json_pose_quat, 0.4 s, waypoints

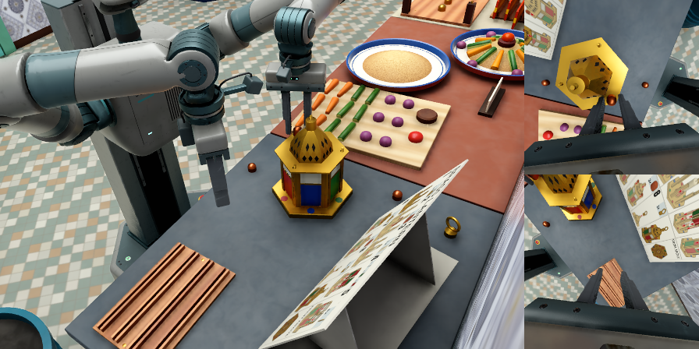R 604 -219 241, 0 0 -100, 82 -58 0, 42. L 529 104 152, 0 0 -100, -86 -51 0, 32. Base. Camera 1076 -572 794, -53 52 -67, 75 66 -8
{"right": {"position": [0.604, -0.219, 0.241], "rotation": [0.000, -0.888, -0.459, 0.001], "gripper": 0.042}, "left": {"position": [0.529, 0.104, 0.152], "rotation": [0.001, -0.868, 0.497, 0.003], "gripper": 0.032}, "base": [0.000, 0.000, 0.000]}

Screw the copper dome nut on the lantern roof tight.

{"right": {"position": [0.604, -0.219, 0.240]}, "left": {"position": [0.529, 0.103, 0.152], "rotation": [-0.004, -1.000, 0.015, 0.002], "gripper": 0.037}}
